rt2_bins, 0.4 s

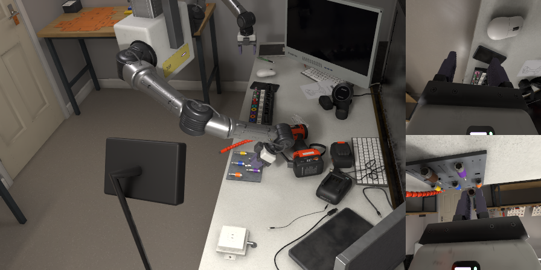R 544 -212 81, -57 -16 -81, 32 -95 -4, 13. L 200 489 170, 0 0 -100, 95 32 0, 64. Base. Camera 993 -1182 1091, -45 64 -62, 86 49 -12

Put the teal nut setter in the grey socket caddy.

0 101 183 143 161 86 147 254 128 128 128 128 128 128 82 128 128 128
